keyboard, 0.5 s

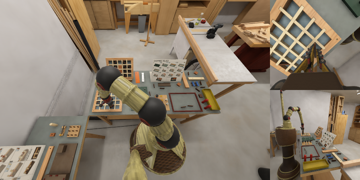R -259 969 349, -1 100 1, 72 2 -69, 7. Base. Camera 1890, 0 87 50, 100 0 0

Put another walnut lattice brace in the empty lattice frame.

> f15 x7
